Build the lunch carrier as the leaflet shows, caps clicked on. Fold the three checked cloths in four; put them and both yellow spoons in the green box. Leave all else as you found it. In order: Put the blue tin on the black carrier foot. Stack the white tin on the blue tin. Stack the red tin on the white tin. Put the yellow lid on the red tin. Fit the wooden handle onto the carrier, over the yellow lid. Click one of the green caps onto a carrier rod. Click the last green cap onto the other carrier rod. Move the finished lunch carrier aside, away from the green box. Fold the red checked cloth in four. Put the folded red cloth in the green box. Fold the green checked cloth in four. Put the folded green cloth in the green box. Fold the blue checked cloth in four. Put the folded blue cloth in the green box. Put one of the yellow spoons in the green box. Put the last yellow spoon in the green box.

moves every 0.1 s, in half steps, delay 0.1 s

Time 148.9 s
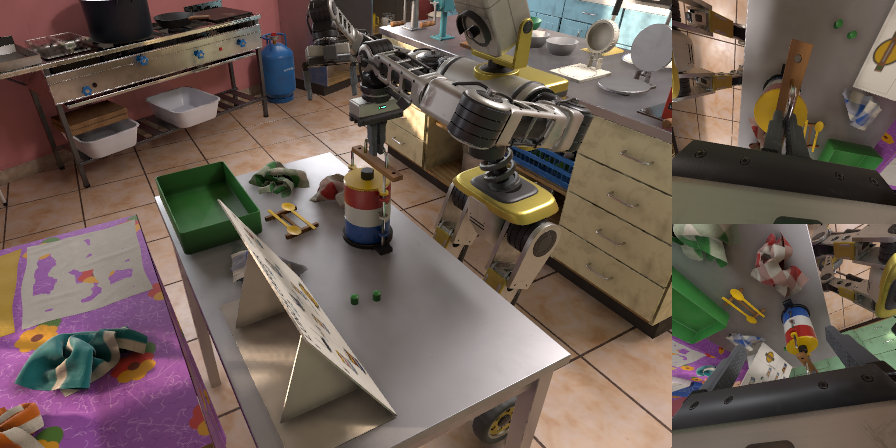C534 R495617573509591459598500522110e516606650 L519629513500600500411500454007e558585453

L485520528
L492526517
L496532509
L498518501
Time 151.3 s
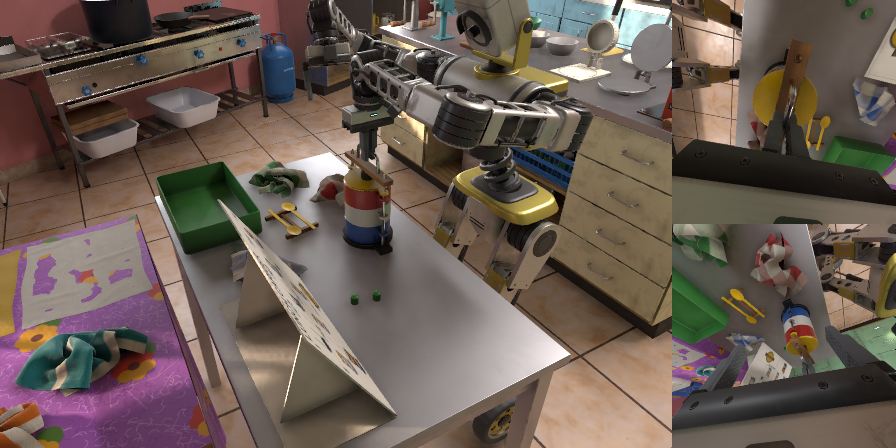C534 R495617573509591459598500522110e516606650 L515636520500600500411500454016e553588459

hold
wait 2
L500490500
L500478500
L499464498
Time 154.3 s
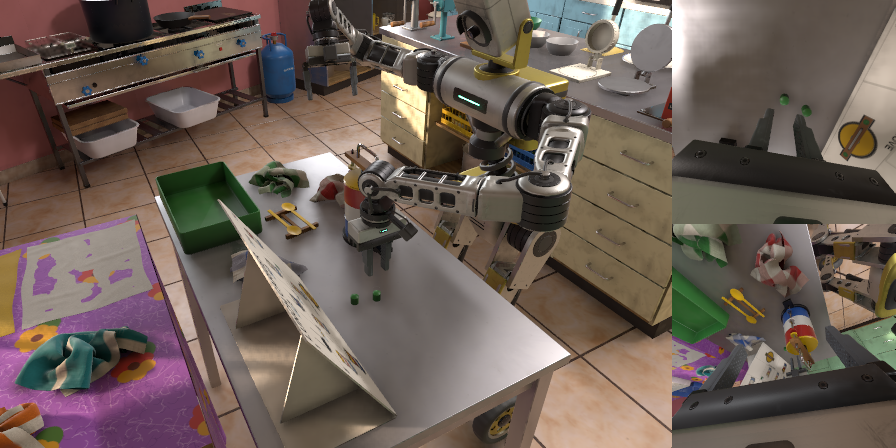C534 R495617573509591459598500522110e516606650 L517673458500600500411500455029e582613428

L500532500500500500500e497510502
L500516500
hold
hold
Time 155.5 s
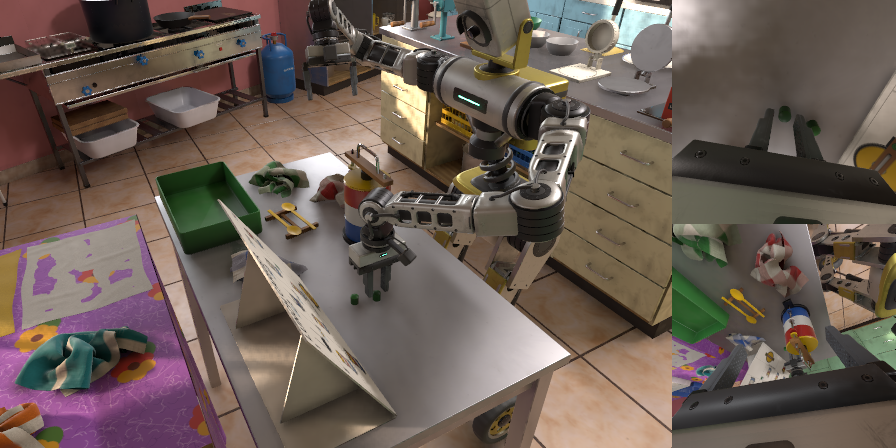C534 R495617573509591459598500522110e516606650 L517687458500600500411500455029e582618429

L500514500
L500506500
hold
hold
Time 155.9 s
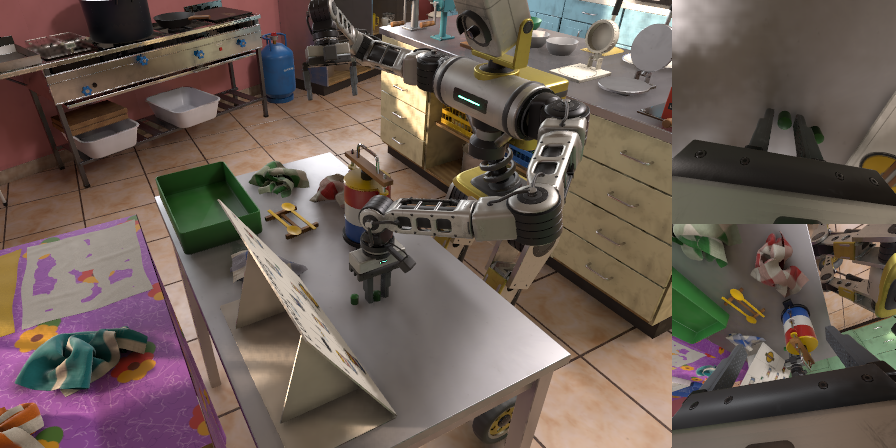C534 R495617573509591459598500522110e516606650 L517690458500600500411500455029e581620429

hold
L500500500500500500471
hold
hold
hold
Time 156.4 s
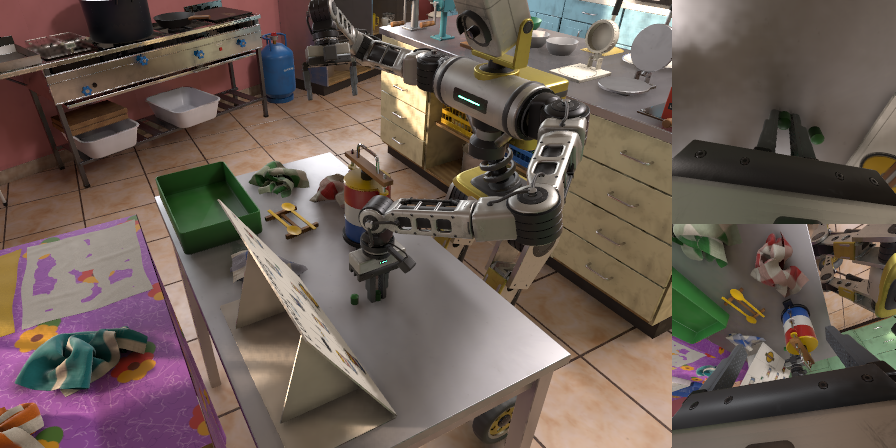C534 R495617573509591459598500522110e516606650 L517691458500600500411500455017e581620429

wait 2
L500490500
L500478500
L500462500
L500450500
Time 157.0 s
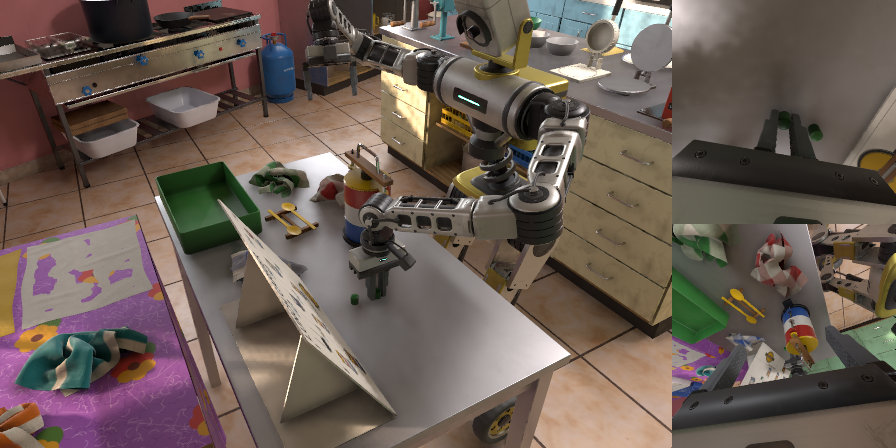C534 R495617573509591459598500522110e516606650 L517688458500600500411500455017e582619429

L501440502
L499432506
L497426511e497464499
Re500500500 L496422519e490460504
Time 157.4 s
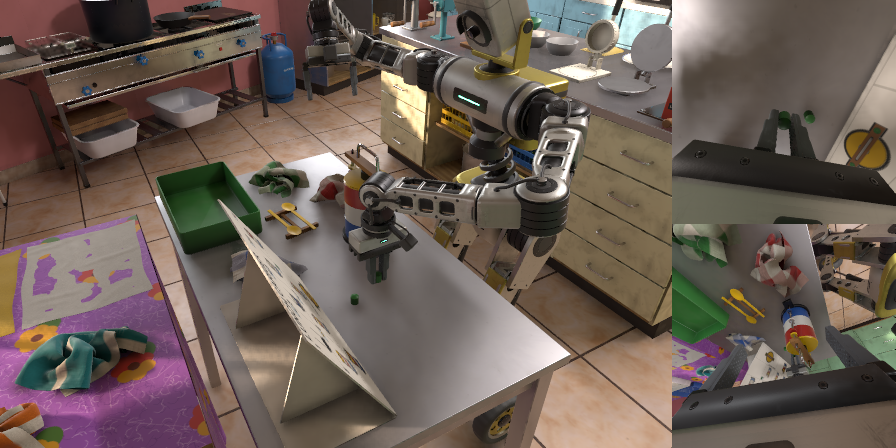C534 R495617573509591459598500522110e516606650 L517676459500600500411500455017e582614428

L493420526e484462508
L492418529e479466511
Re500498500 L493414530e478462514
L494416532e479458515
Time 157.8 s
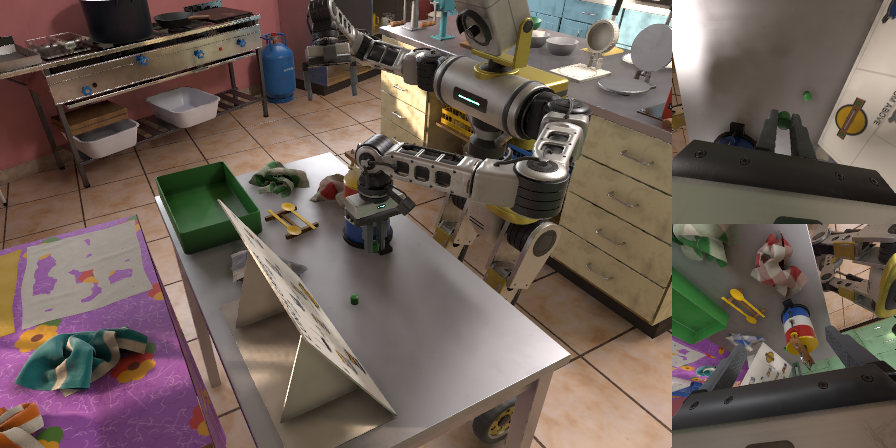C534 R494616573509591459598500522110e516605650 L516658464500600500411500455018e579605429

L491420534
L488424541
L486440553
L484456564
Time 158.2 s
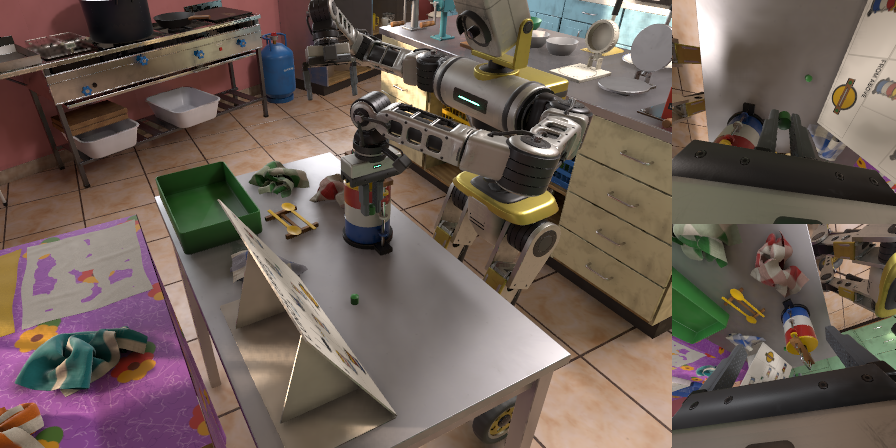C534 R495617573509591459598500522110e516606650 L514640472500600500411500455017e574597433

L478470575
L476478583500498500500
L477480588e451476554
L476480586
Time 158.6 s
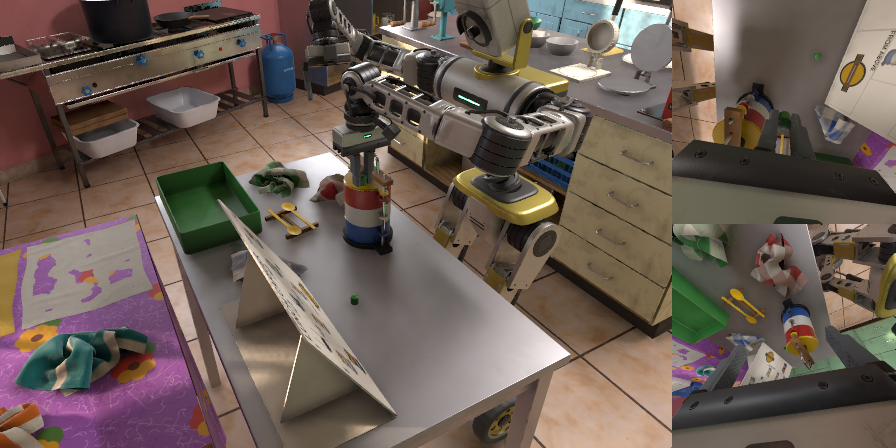C534 R495617573509591459598500522110e516606650 L510632488501600500411500454017e564592443

L476480586
L476482586
L479484584
L486488579
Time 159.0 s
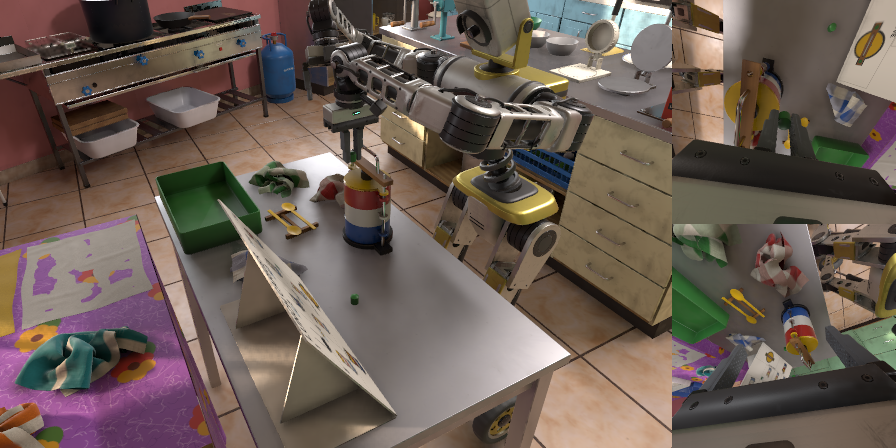C534 R495617573509591459598500522110e516606650 L505628507501600500411500454017e554588457

L494494574e477486554
L501498570
L504502566
L506506562
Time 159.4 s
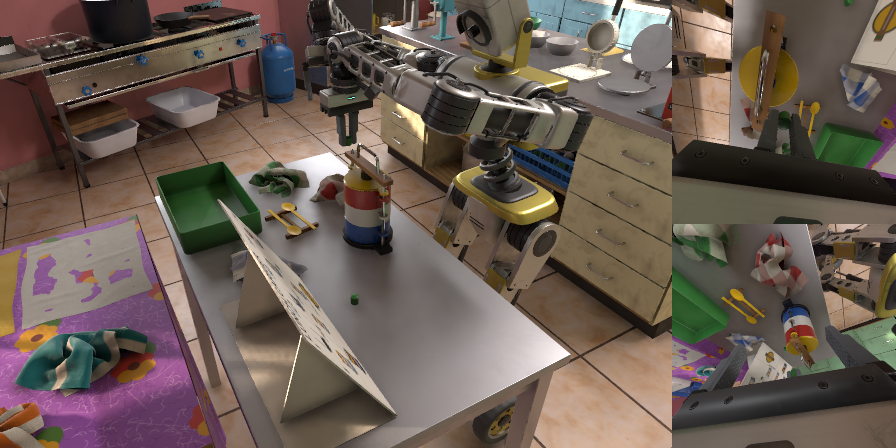C534 R495617573509591459598500522110e516606650 L504626523500600500411500454017e549585469

L507512552
L508518540
L508528524
L506532513
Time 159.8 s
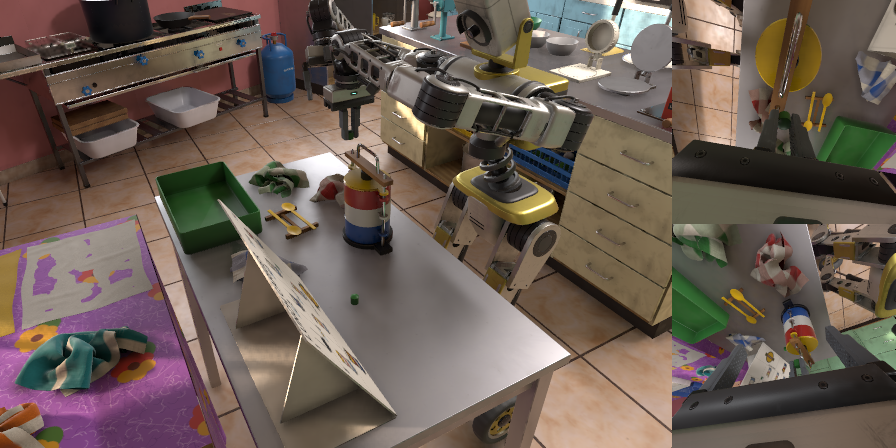C534 R495617573509591459598500522110e516606650 L505629535500600500411500454017e546586477

L503526505
L501516502
L502508499
hold
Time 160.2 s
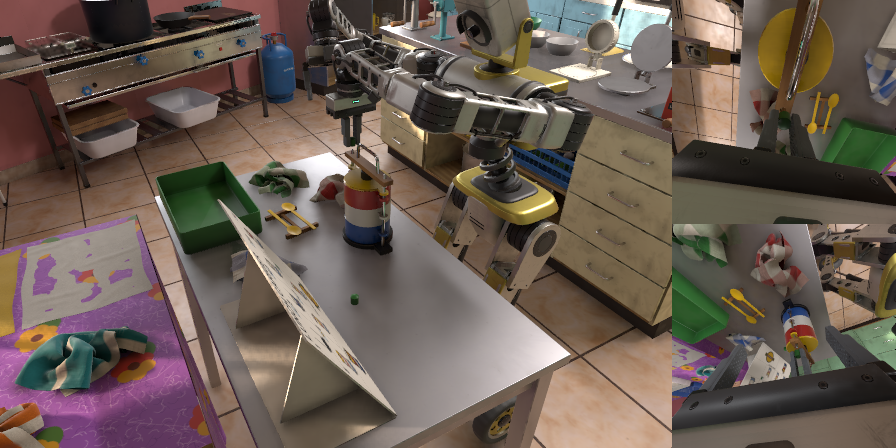C534 R495617573509591459598500522110e516606650 L506634537500600500411500454017e545589477

L500500500
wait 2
L500502500
hold
L502504499
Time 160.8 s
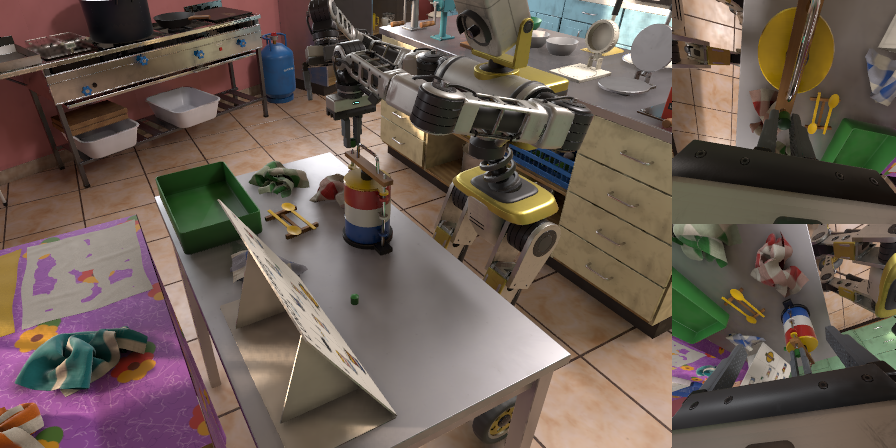C534 R495617573509591459598500522110e516606650 L506635537500600500411500454017e545589477

L503506501
L500508500
L500506500
L500506500
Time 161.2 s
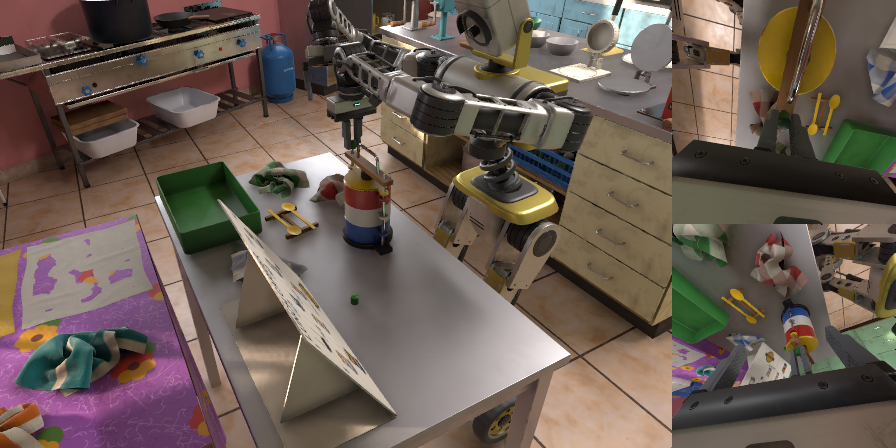C534 R495617573509591459598500522110e516606650 L506636537500600500411500454017e545590476

L500506500
L500508500
L500508500
L500506500
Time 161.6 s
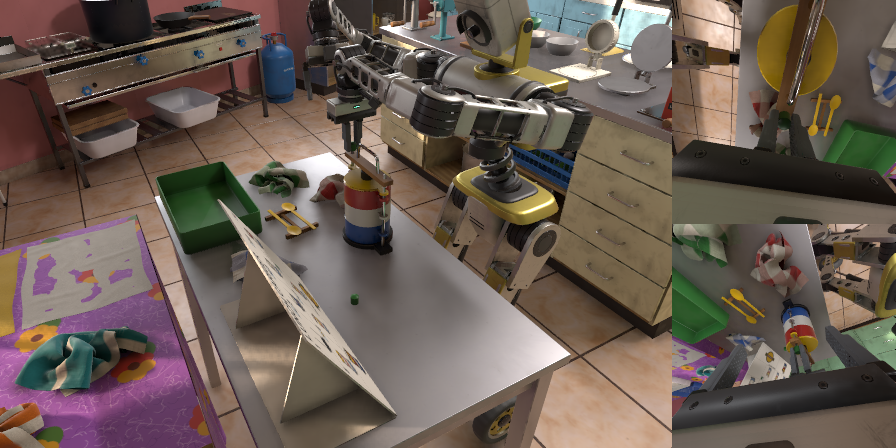C534 R495617573509591459598500522110e516606650 L506637537500600500411500454017e545591476

L500506500
L500506500
L500506500
L500506500
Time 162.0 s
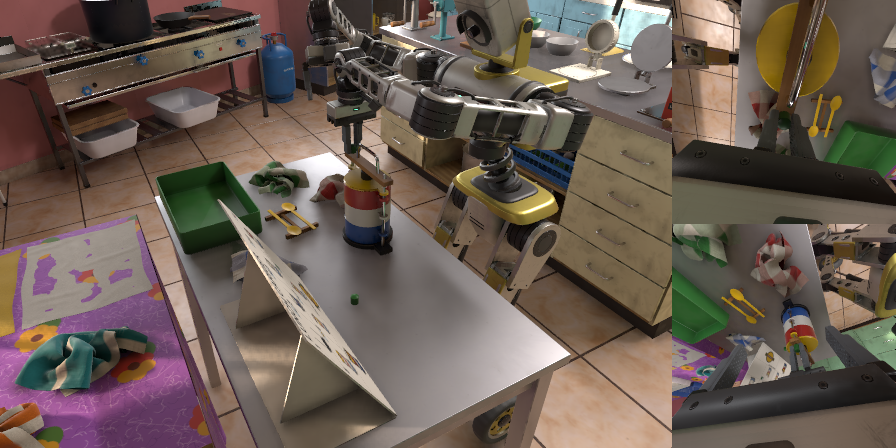C534 R495617573509591459598500522110e516606650 L506639537500600500411500454017e545591476

L500504500
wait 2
L500508500
L500512500
L500516500
L502518499
